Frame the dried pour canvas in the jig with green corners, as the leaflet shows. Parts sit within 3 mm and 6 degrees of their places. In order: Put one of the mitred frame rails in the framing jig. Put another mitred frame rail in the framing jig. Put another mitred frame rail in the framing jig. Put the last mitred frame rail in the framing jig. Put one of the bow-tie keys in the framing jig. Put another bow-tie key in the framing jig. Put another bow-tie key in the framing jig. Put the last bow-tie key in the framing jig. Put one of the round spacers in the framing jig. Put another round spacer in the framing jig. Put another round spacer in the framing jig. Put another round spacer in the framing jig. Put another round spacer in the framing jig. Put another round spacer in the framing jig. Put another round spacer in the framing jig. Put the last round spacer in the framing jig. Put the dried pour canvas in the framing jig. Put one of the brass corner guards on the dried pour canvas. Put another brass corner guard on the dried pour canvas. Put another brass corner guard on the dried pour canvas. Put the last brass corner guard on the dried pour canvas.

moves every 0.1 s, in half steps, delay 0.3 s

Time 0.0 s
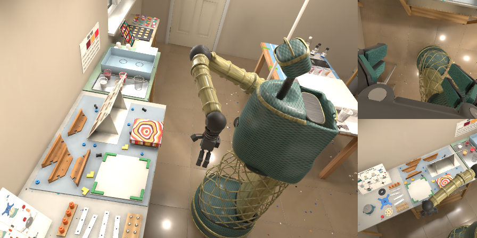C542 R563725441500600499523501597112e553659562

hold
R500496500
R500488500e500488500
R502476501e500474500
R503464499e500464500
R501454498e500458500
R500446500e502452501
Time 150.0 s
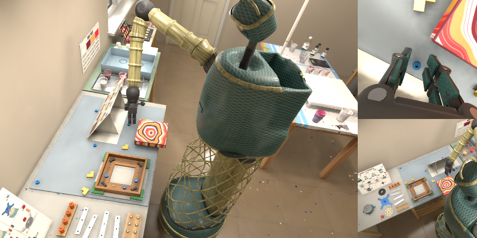C542 R464797563500600500518500402035e470634622

R499528497
R500516500
R500504500
hold
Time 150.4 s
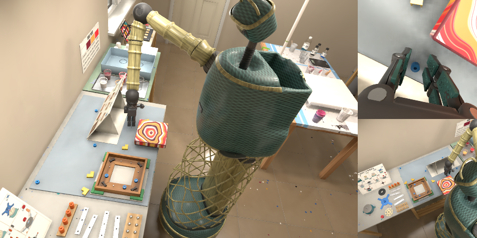C542 R463803562500600501517501401035e468639620

R501498498500500500465
hold
hold
hold
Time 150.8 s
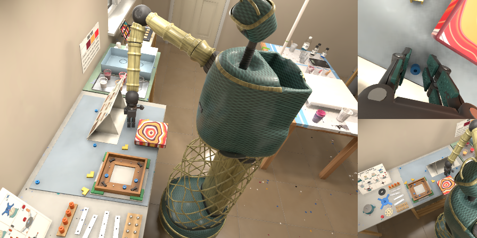C542 R463805562500600500517500401035e467641620

hold
hold
hold
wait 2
R502500501
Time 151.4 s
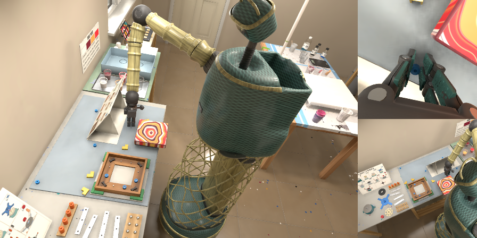C542 R463805562500600500517500401019e467641620

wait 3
R501472498
R499446497
R499438490
R501444477501502498500
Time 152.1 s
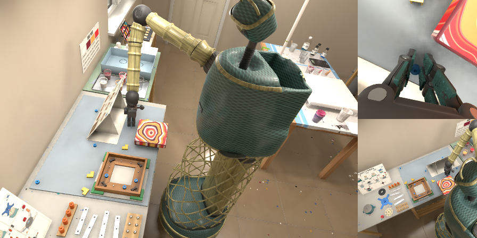C542 R463805562500600500517500401019e467641620

R494462449501504498500
R489482420501506498500
R485492393500508500500
R483490378498510499500
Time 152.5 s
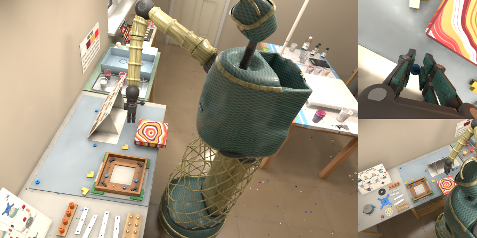C542 R463793560500600500517500401019e471630619

R483488373498510499500
R483488373499510502500
R483490373499510502500
R483490373497510501500
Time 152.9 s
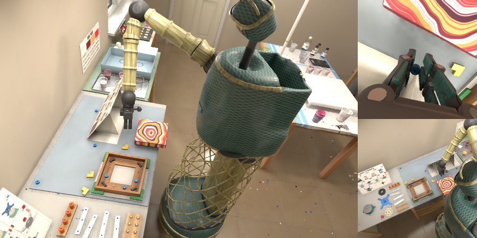C542 R460789538501600501511500401019e463630603

R482490375497510501500
R482490375498510499500
R483488373500508500500
R484490376499508502500
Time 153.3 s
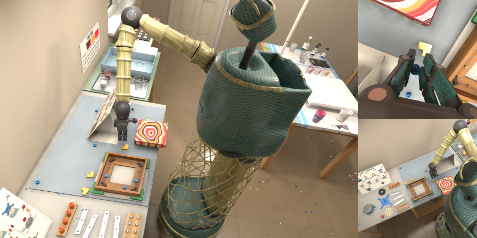C542 R456787510500600500503500400019e457633582

R485490389497508501500
R488496407497508501500
R491516440
R494536468499502502500
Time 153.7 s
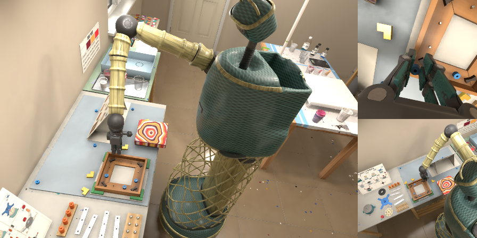C542 R453785485501600500497500400019e453636561

R499550487
R499548497
R501530503
hold
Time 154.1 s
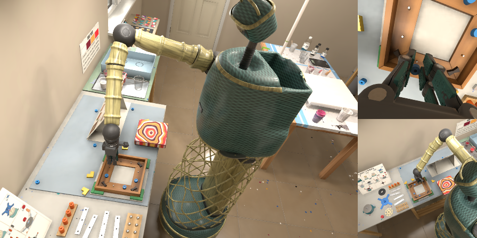C542 R450788467501600499492499400019e452642550

hold
hold
R497508498501502498500
R495516497
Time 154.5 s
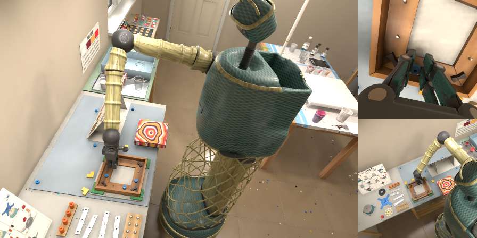C542 R450795467500600499492499400019e452647548

R497516498
R498512499
R500506500
hold
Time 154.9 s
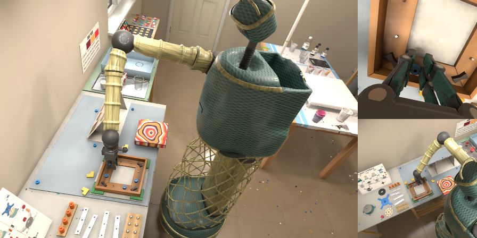C542 R450796466501600499491500400019e451649547

hold
R501504498
R501506498500500500510
hold
